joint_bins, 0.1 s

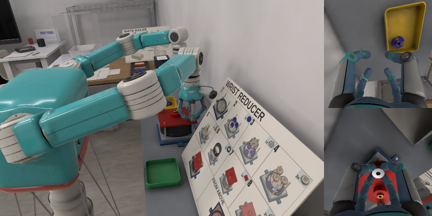R joints 109 31 -82 70 -72 90 65, 529 -51 92, 0 1 -100, -100 8 0, 20, tips 0 -16 122, 17 0 122, 0 17 122, -16 0 122. L joints 97 58 -72 79 -79 98 -102, 548 270 111, 0 0 -100, -81 -58 0, 44, tips 0 29 123, 29 0 123, 0 -29 123, -29 0 123. Torso joints 320. Base. Camera 363 -820 510, 7 90 -43, 99 -11 -8

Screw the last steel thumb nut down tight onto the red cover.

130 128 124 127 131 127 173 10 128 128 128 128 128 128 128 128 128 128 128 128 128 128 128 128 128 128 128 90 128 128 128 128 128 128 128 128 128 128 128 128 128 128 128 128
